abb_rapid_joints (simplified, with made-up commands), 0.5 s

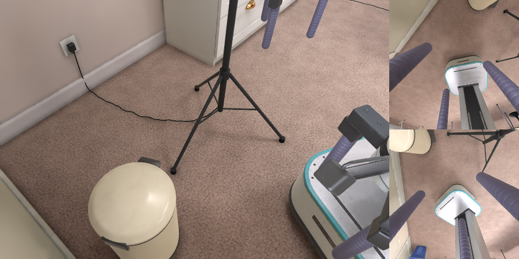R joints 162 -14 -24 139 47 -40 -41, 382 -342 759, 0 0 -100, 0 -100 0, 116. L joints 148 -4 26 112 -5 -45 49, 512 45 740, 0 0 -100, 0 -100 0, 116. Torso joints 516. Camera 764 87 1075, -24 -58 -78, -93 37 1
T_ROB_R: MoveAbsJ [161.9,-13.9,-24.2,139.2,46.7,-40.2,-40.8], v10, fine, tool0;
T_ROB_R: g_MoveTo 116.0;
T_ROB_L: MoveAbsJ [147.9,-4.2,25.9,111.8,-5.1,-44.6,49.1], v10, fine, tool0;
T_ROB_L: g_MoveTo 116.0;
Set_torso [516.4];

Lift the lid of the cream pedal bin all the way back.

T_ROB_R: MoveAbsJ [157.9,-10.1,-21.9,138.5,45.6,-29.8,-48.7], v80, fine, tool0;
T_ROB_L: MoveAbsJ [147.8,-4.2,25.9,111.7,-5.0,-44.8,49.1], v10, fine, tool0;
